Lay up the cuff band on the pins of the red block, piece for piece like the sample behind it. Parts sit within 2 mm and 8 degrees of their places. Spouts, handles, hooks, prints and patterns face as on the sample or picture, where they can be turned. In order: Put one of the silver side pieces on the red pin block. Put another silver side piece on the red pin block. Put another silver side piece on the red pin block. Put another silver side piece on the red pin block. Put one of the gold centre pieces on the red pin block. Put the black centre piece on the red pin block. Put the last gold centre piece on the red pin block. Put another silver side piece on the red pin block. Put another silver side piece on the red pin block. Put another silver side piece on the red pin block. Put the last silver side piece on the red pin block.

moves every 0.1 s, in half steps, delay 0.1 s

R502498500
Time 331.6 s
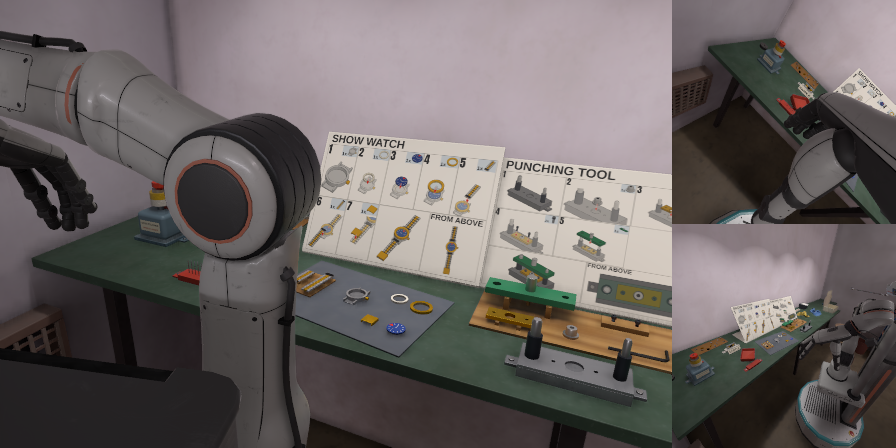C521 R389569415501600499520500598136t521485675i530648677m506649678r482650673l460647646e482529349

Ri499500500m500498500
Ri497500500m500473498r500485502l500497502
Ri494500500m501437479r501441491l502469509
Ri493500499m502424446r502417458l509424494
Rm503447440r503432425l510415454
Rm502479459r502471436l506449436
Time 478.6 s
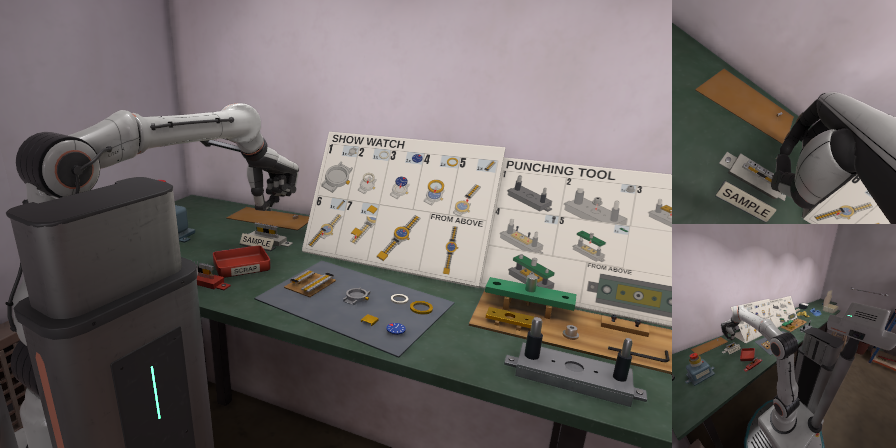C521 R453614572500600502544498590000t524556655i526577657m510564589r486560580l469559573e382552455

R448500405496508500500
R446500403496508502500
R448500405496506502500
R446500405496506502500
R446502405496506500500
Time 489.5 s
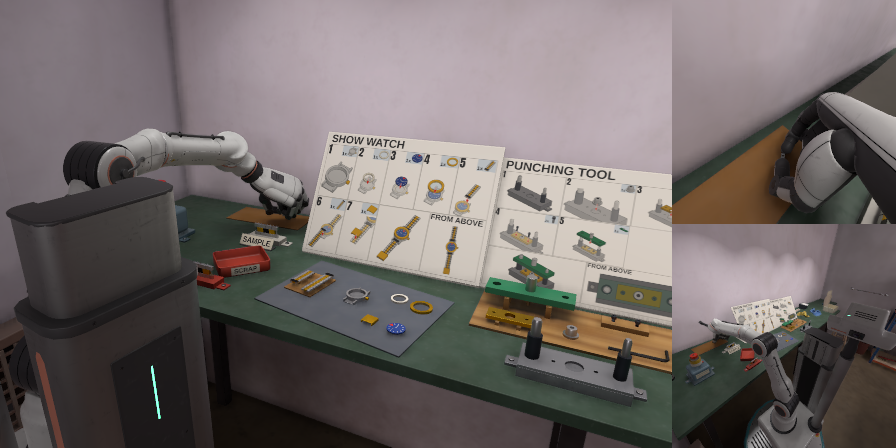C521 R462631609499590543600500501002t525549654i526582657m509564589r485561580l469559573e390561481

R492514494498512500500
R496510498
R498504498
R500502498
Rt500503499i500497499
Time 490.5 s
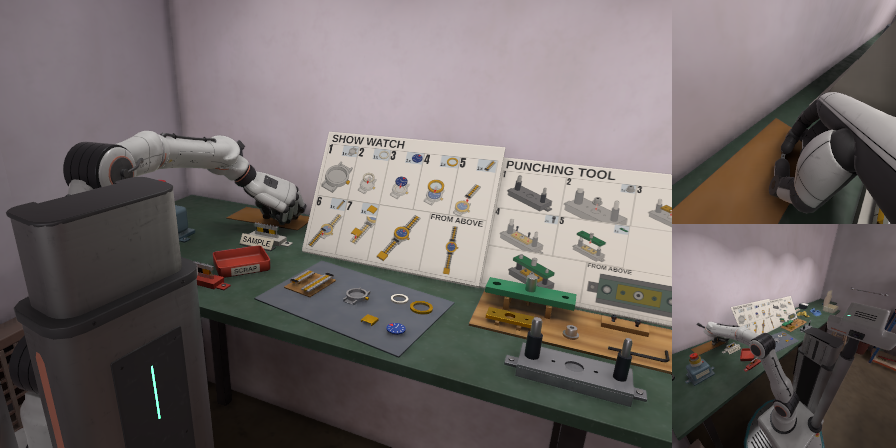C521 R460634608504591542600500491003t525549655i526582657m509564589r485561580l469559573e389562483

Rm500497510l500498505
Rt500499500m500498511r501496506l501497505
Rm500500509r500499507l501499506
Rm500500503r500499506l501499506
Rm500501503r500501505l500501504
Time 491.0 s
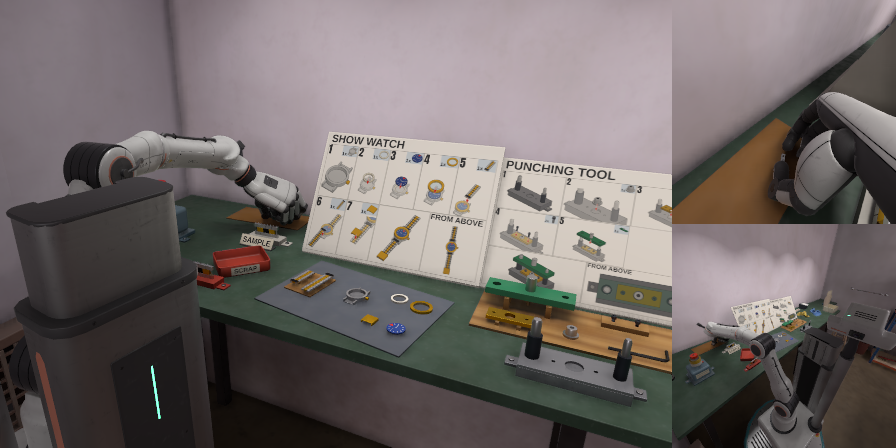C521 R460634608503591542600500491008t524545655i525588657m509561602r486557588l469556580e389562483

Rm500501503r500500503l501500502
Rr500500502
hold
Rr500500501
hold
R498494498
R498490498
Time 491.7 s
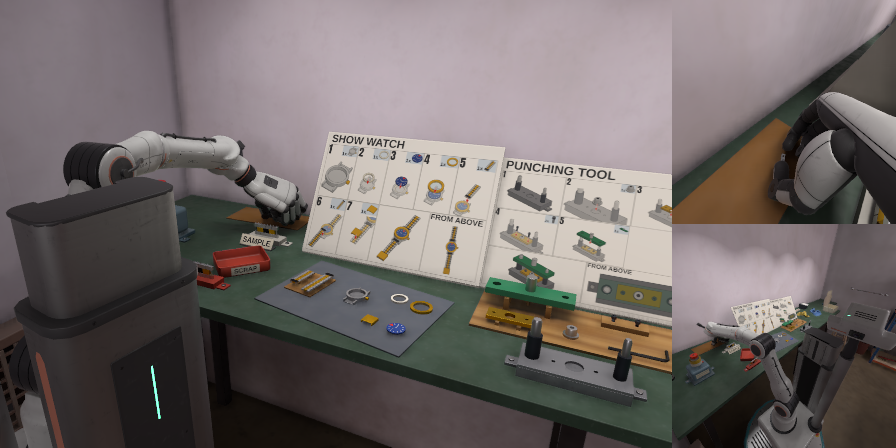C521 R460634608503591542600500491009t524545655i525588657m509562605r486557594l470556584e389562483

R500484500
R500486500500496498500
R500488498498490496500
R500490498496480496500
R502492500494472494500
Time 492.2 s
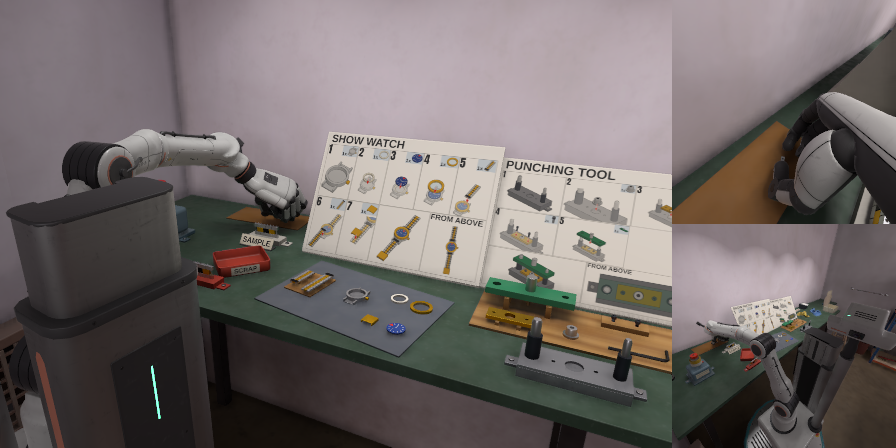C521 R460631608503591542600499494009t524545655i525588657m509562605r486557594l470556584e389561482

R502494500492468492500
R502494498492466492500
R502492498494466492500
R502492500494466492500
R502494500494468494500t500505500i501495500
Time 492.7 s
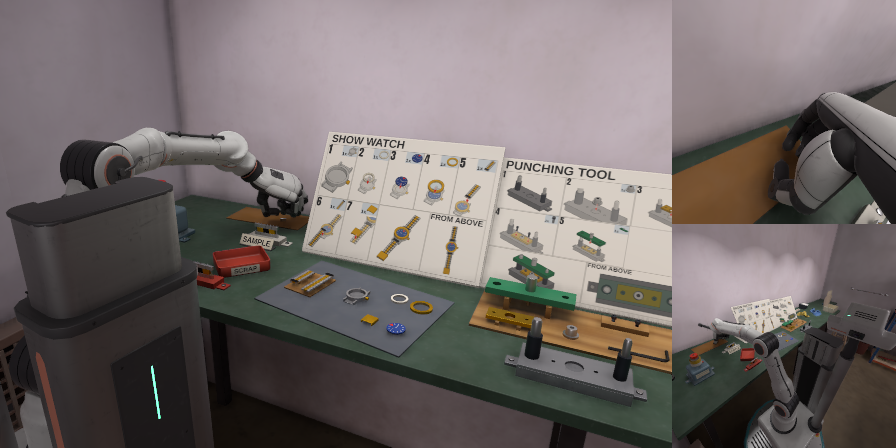C521 R461630608497594535597494524009t524545655i525588657m509562605r486557594l470556584e390560479

R502496498492466494500t500502499i500497498m500500499r500500499
R504496498492466492500t500501500i500498499m499500500r499500500
R504496500494466492500t500499500i500499500r499500500
R502496500494466492500t500502499i500497499m500500499r500500499l500500499
R502496498494466492500t500503500i500498500m500500501r501500500l500500501
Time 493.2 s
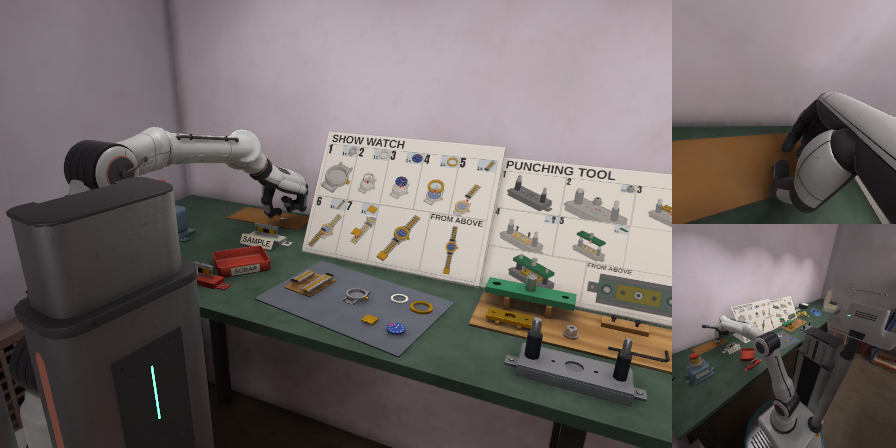C521 R461630608494597525584491554005t524547654i525585656m509562605r485557593l470556584e392560478

R502498498494466494500t500502500m501500500l501500500
R502500498494466494500m500500501r500500501l500500501
R500500500492468494500i500499500
R502500500492468492500t500503499i500496499m500500497r500500497l500500498
R502498498494466492500t500500501i500500501m500500501r499500500l501500500
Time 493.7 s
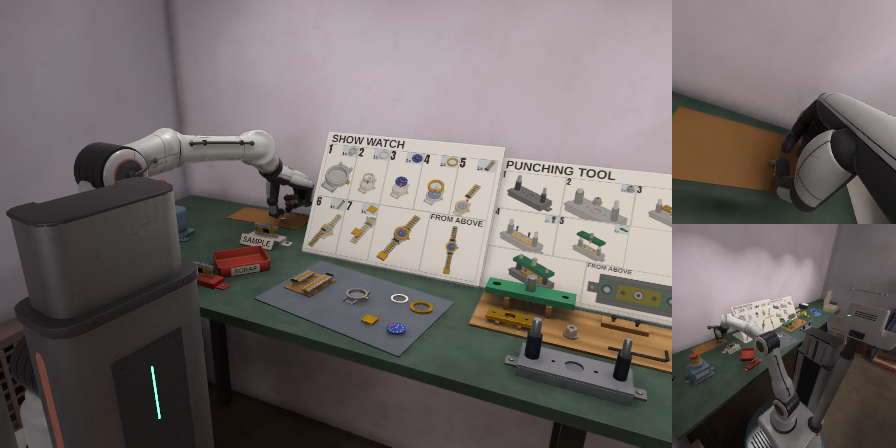C521 R462630607493598516562492578001t524550654i525584656m509561605r486557594l470555585e396562480

R500500498494466494500i500501501m500500501r500500501
R500500500492466494500t500499501
R500502500492466494500
R498500500492466494500
R500500498492466492500
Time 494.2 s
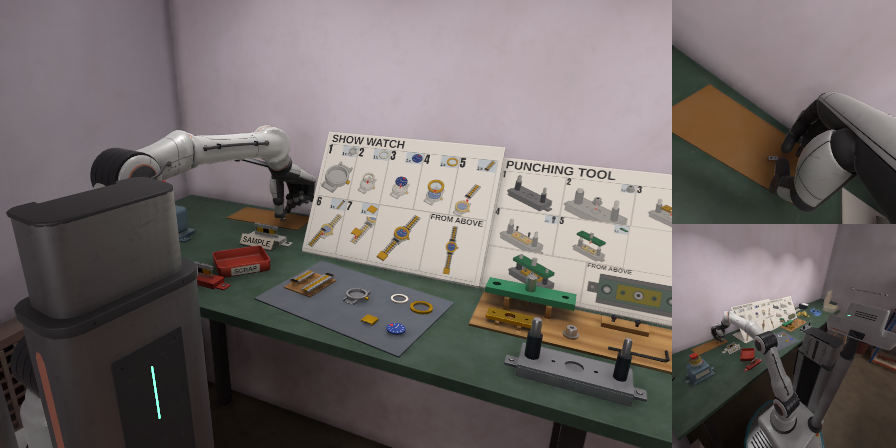C521 R462630607496600507533495594001t524550655i526584657m509561605r486557594l470555585e401565484

R500500498494470494500
R498502500496478496500
R498500500496486498500
hold
hold
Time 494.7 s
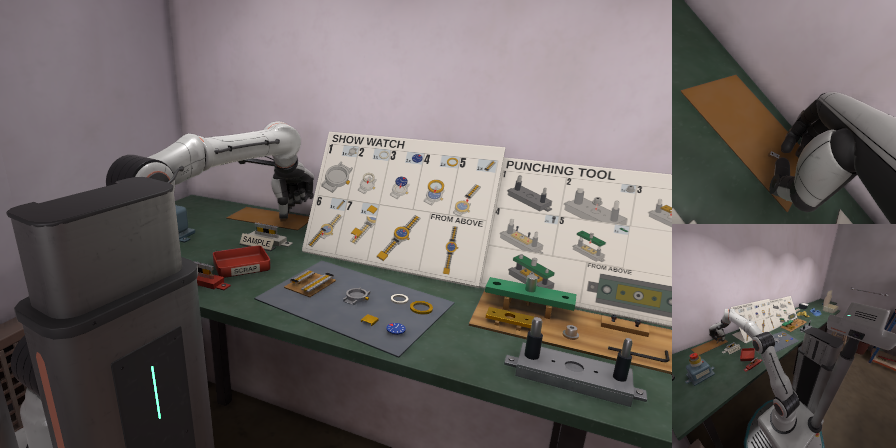C521 R463631607500600500509500600001t524550655i526584657m509561605r486557594l470555585e405570488

hold
R492506502500498500500
R486510507t500502500i500497500
R488514507500498500500t500503499i500497499m500500499r500500499l500500499
R494512504500498500500t500502500m500501500r499500500l499500500
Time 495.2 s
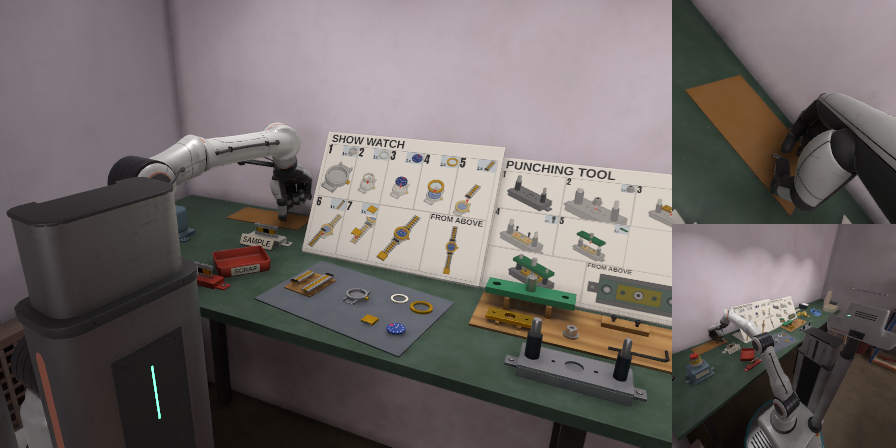C521 R461632608500600500508500600000t525551655i526582657m509561605r486557594l470555585e405570489

R498508500t500502499i500498499l500500499
R498502500t500501500i500499500l501500500
Rt500501499i500498499r500500499
Rt500499500i500499500r501500500
Rt500504500i501495500
hold
